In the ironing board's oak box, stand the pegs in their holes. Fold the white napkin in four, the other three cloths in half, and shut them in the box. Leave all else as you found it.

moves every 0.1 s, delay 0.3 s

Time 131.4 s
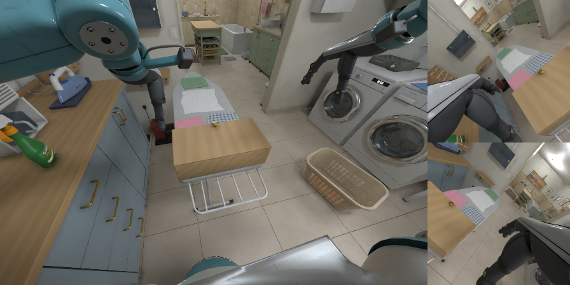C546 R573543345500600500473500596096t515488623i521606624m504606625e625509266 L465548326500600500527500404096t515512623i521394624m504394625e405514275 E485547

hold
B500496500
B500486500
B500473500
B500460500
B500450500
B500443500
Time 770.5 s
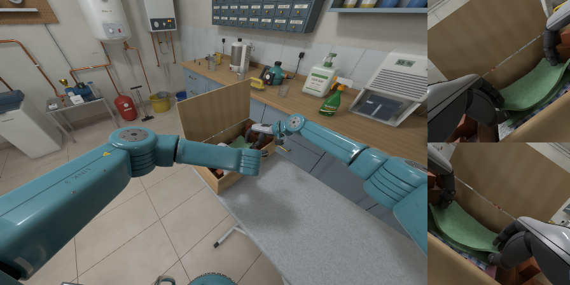C542 R542611372474597504438481576021t515529624i521565626m504565625e594559286 L509611345502597526562519424021t515471624i521435626m504435625e453556306 E506543

R503495496495500496500i500501500m500501500 L503495496496500497500
R502491497496500497500 L503491497496500496500
R502487497496500497500m500501500 L502487497496500497500t500501500i500499500
R502481498497500497500 L502482498496500497500
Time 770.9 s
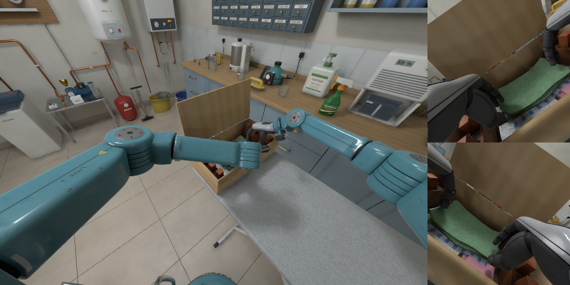C542 R544610370480598498438489577023t515528624i521566626m504566625e594556287 L511610344506598520562512423024t515472624i521434626m504434625e452556306 E506543

R502478498497500498500t500499500i500501500 L502478498497500498500m500499500
R502476498497500498500 L502476498497500498500e498485503
R502475497497500498500m500501500 L502475497497501498500t500501500i500499500e498479504
R505475494498501498500 L502475495498502499500e497475504
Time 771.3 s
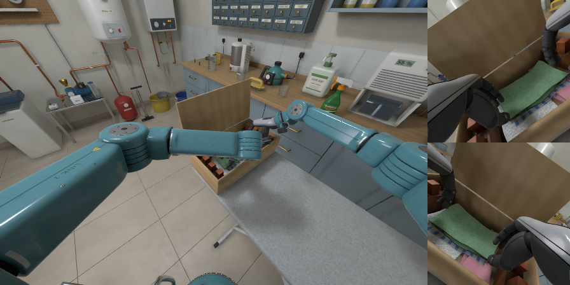C542 R545602369484598492437496578024t515527624i521566626m504567625e594551288 L512602342511598514563504422025t515473624i521433626m504433625e451553307 E506543

R507475490499503499500t500499500i500501500 L502475493499503500500t500501500e498473503
R509474487500504499500 L502474491499504500500e498472502
R511474486500505499500 L502474489499505500500t500501500m500499500e498471501
R511476484500505500500 L502476488499505501500e498471500
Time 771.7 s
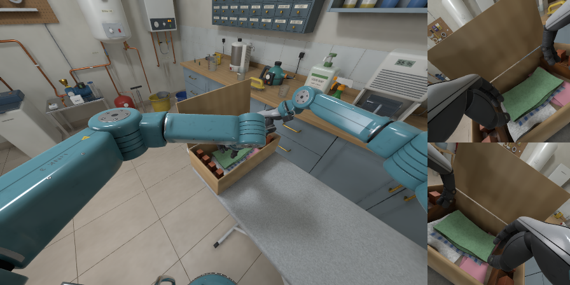C542 R547593367487599490438500579026t515527624i522567626m504568625e596546288 L513593340513599511561501421027t515474624i521432626m504433625e450546308 E506543

R512478483501505500500 L502478487499505501500e499472499
R515483481501507499500 L502483486499507501500e498474498
R517488478500508498500 L501488485499508502500e497476497
R518492476500508498500 L499492484499508502500
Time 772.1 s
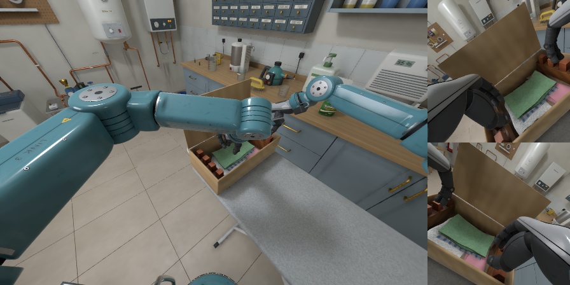C542 R552581359487599492445499583027t514526624i522568626m504568625e607539281 L514581335513599509555500416028t515474624i521432626m504432625e449531309 E506543

R518494476501508498500 L500493484499508502500
R518496477501508498500 L500495484499508502500
R517495479500508498500 L500495485499508502500
R513496483500506499500 L500496489499506501500e497492499
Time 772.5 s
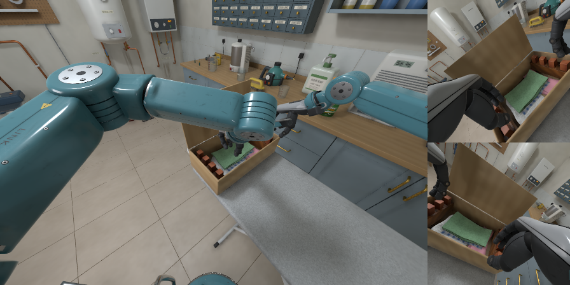C542 R558578351488599494454500589027t514526624i522568626m504568625e614536275 L514579329512599507546500411028t515475624i521432626m504432625e448525308 E506543

R508497489500504499500 L500497493499504501500e499489498
R504499495 L500499497
hold
hold
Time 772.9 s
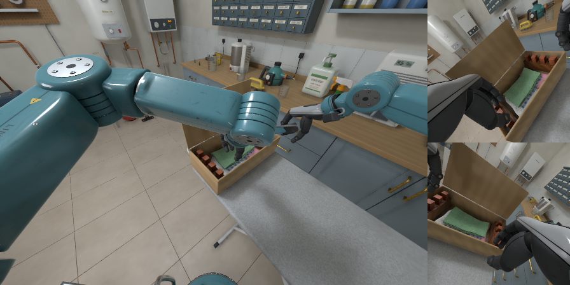C542 R565576343490599497464500593027t514526624i522568626m504568625e622535264 L514576323510599504536500407028t515475624i521432626m504432625e446521308 E506543

hold
B500500499
B500503494
B501508484
B502513472
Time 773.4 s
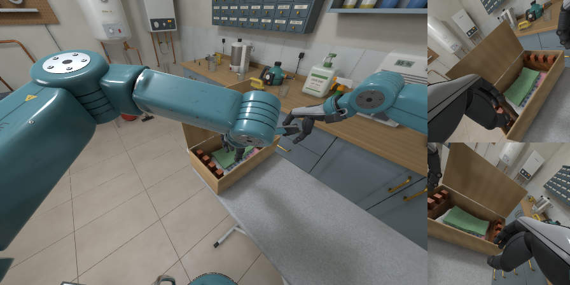C542 R565576342491599496464500593027t514526624i522568626m504568625e623535264 L514576323510599504536500407028t515475624i521432626m504432625e447521307 E506543

B504518462
B505522452
B506526443
B506529436
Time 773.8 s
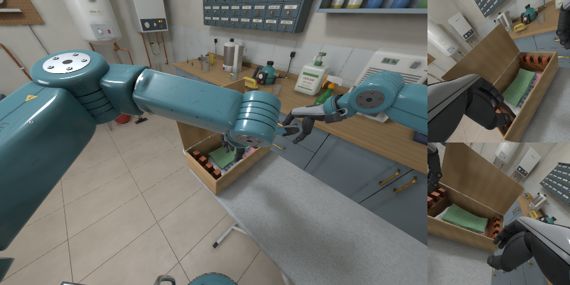C542 R565576343490599496464500593027t514526624i522568626m504568625e622535264 L514576323510599504536500407028t515475624i521432626m504432625e447521307 E506543

B507532431
R500500500 B508534427
B508535424
B508535424
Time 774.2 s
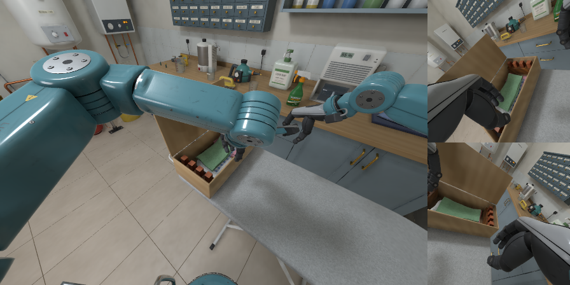C542 R565576343490599496464500593027t514526624i522568626m504568625e623535267 L514576323510599504536500407028t515475624i521432626m504432625e446521306 E506543

B508534425
B507533428
B507531433
B506528440
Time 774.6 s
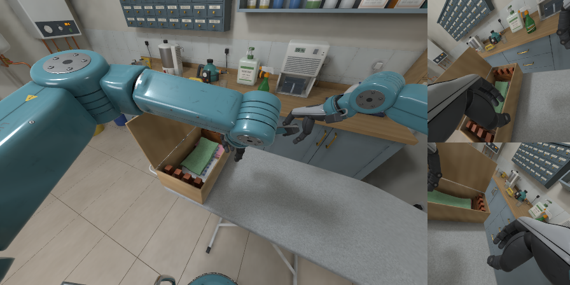C542 R565576343490599496464500593027t514526624i522568626m504568625e623535267 L514576323510599504536500407028t515475624i521432626m504432625e446521305 E506543

B505524447
B504520456
B503515467
B502510478
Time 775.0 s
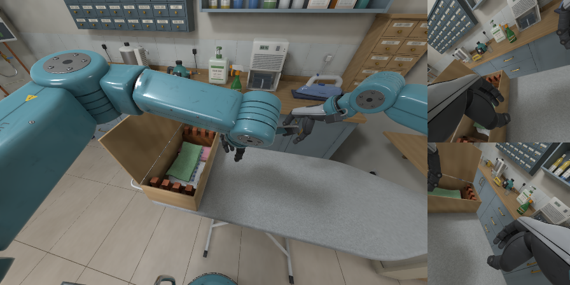C542 R565576342490599496464500593027t514526624i522568626m504568625e623535264 L514576323510599504536500407028t515475624i521432626m504432625e447521307 E506543

B501505489
hold
hold
hold
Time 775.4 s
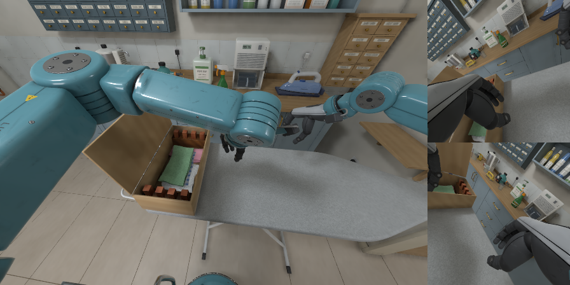C542 R566576342490599496464500593027t514526624i522568626m504568625e623535264 L514576323510599504536500407028t515475624i521432626m504432625e447521307 E506543

hold
R500500499t501499500i500501500m500501500 L496496501500501500500
R501500498t501498500i500502500m500502500 L490492503500502499500i500499500
R502500497501501500500t500497500i500502500m500503500 L481485505499504499500
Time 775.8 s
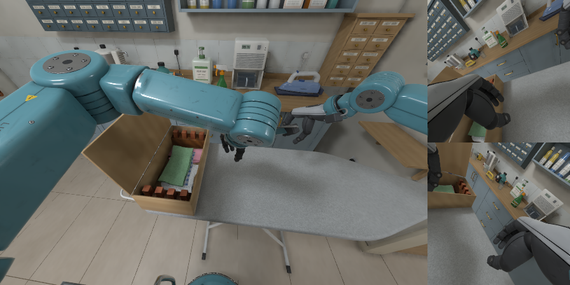C542 R565576343491599496464500593027t514526624i522568626m504568625e623535264 L514576323510599504536500407028t515475624i521432626m504432625e447521307 E506543

R502500496501502500500t500498500 L474479507499507498500t500501500
R502500495501502500500t500497500i500503500m500503500 L470476508499508498500
R503500495501502500500t500498500 L468475509499507497500m500499500
R504500495501502500500t500496500i500504500m500503500 L467475509499507496500
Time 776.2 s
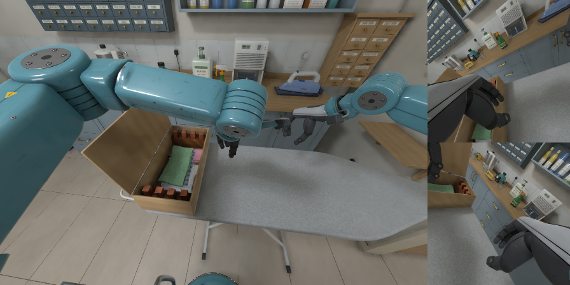C542 R566576342491600497465499594031t515524624i522570626m504570625e623535263 L508572324511599503532499405028t515475624i521431626m504432625e441519307 E506543

R503499495501502500500t500498500i500502500m500501500 L467476509499507496500t500501500i500499500m500499500e452494486
R502499495500502500500t500496500i499503500m500504500 L467478509500507495500
R503499496500503500500t500498500m500502500 L466478508500507493500t500502500i500498500m500499500
R503500495501502500500t500496500i500504500m500504500 L465479508500507492500i500499500
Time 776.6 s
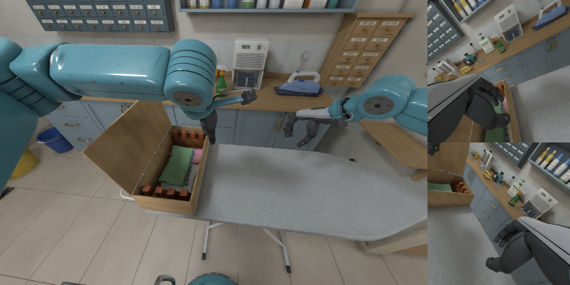C542 R567576339490600499468498595038t515520624i522574626m504573625e625535260 L493560328517599500520496402030t515475624i521431626m504431625e417516303 E506543

R503500495501502500500t500498500i500502500m500501500 L465481508500506491500i500499500m500498500
R504500495501502500500t500496500i500504500m500504500 L465482508501506490500
R504500495501502500500t500498500i500501500m500502500 L465483509501506489500t501501500i500499500
R503500495501502500500t500495500i500504500m500505500 L466484509501506489500
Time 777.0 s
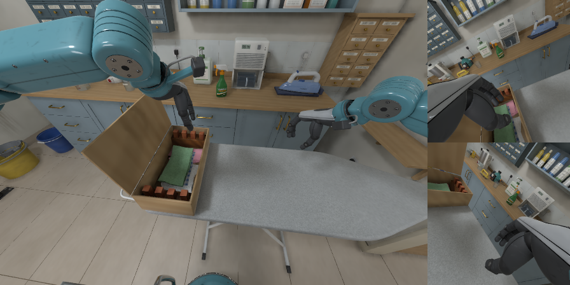C542 R569576337490600500472497596045t515517624i521577626m504577626e626535257 L479551332528596498509495401033t514477624i521430626m504430625e397519294 E506543

R502500495501502500500t501498500i500502500m500501500 L466485508500505489500t500502500i500498500m501499500
R503500495501502500500t501495500i500505500m500504500 L467487507500504489500t500501500e474510471
R503499495501502500500t500498500i500502500m500502500 L469489507501504488500t500502500m500499500e478509472
R503499495t500496500i500504500m500505500 L470492507501504488500t500501500m500499500
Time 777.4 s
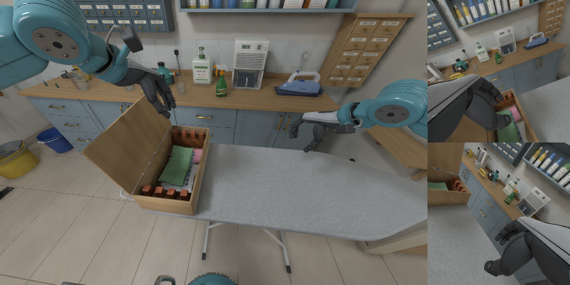C542 R570576335490600502475495597052t515513624i521580626m504581626e628535255 L465543335543590496500496400035t515478624i521428626m504428625e382525282 E506543

R503500495500502500500t500498500i500502500m500502500 L471494507500503488500t500501500i500499500m500499500
R503500495501502500500t500496500i500504500m500504500 L473496507499502488500t500501500m500499500
R504500495501502500500m500502500 L474497506500502488500i500499500m500499500
R504500495501502500500t500495500i500504500m500504500 L475499506500501488500t500501500m500499500
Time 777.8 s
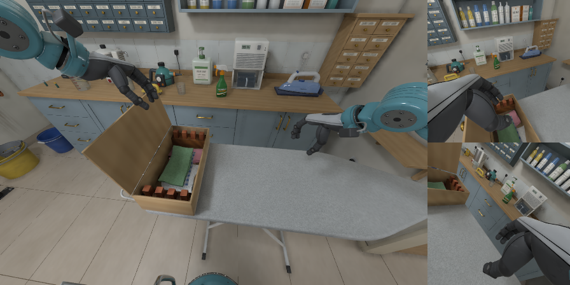C542 R571576333490599504477494597060t515510624i521584626m504585626e629535252 L453540338558581494494497400037t515479624i521427626m504427625e374530270 E506543

R503500495501502500500t500497500 L475500506500501487500t500501500i500499500m500499500
R503500495501502500500t500496500i500504500m501504500 L476501506499501487500t500501500m500499500
R503500495501502500500 L477501505499501487500t500502500i500499500m500499500
R503500495501502500500t500496500i500504500m500504500 L479503505499501487500m500499500
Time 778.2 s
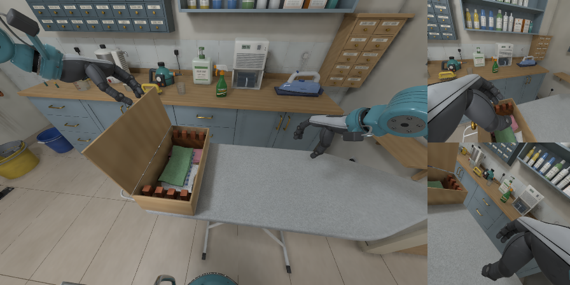C542 R573576331491599506480493598067t515506625i521588626m504588626e630536250 L444538340570571493491498400039t515480624i521426626m504426625e370532264 E506543

R503500495500502500500 L479504505500501488500i500499500m500499500
R503500495500502500500t500496500i500503500m500504500 L480506505499501488500
R503499496501502500500t500497500i500503500m500503500 L482507505499500487500i500499500m500499500
R503500495501502500500t500496500i500504500m500504500 L484509505499500487500
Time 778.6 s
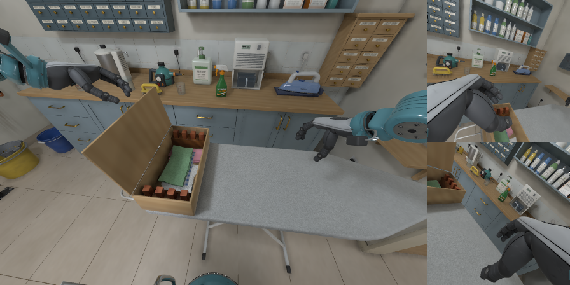C542 R574576329491599507483491598076t515502625i521592626m504592626e631536247 L433539342583555491489499401042t515482624i521425626m504425625e368535257 E506543

R503500495501502499500t500497500m500503500 L485510505499500488500t500501500i500499500m500499500
R503500495501502500500t500497500i500503500m500503500 L485511505498500488500
R503499495501502500500t500497500i500503500m500503500 L487512504498500488500i500499500m500499500
R502500496t500497500m500503500 L491510503499500490500t500501500
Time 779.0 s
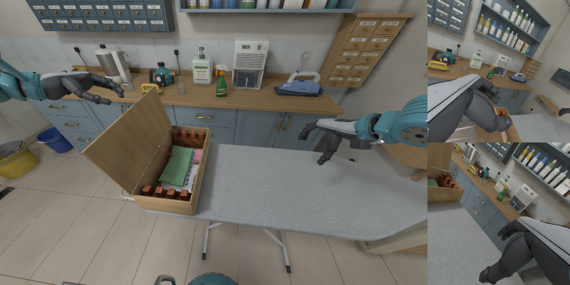C542 R576575327491599509486490599084t515497624i521597626m504596626e632536244 L426542344592538490489500401043t515482624i521424626m504424625e367537255 E506543

R502500497500501500500 L494507502500500493500
R502500498500501500500 L497506502500500494500
R501500498 L497506502499500495500e502510502
R501500498501501500500t500498500i500502500m500502500 L495508502499500494500e502519502
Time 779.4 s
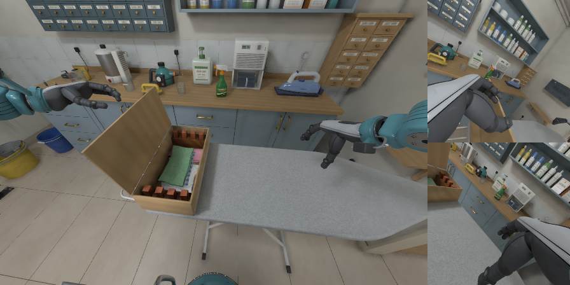C542 R576575326491599510488489599091t515494624i521600626m504599626e632536242 L422545346596525489489500401045t515483624i521423626m504423625e367539255 E506543

R502500497501502500500 L493513503498500491500e504528504
R503499496501502500500t500497499i500503499m500504499 L493516503498500488500e505530502
R503500495501502500500m500503500 L494519503499500487500e507532503
R503500495501502500500t500497499i500503499m500504500 L496520503499500487500e509533503
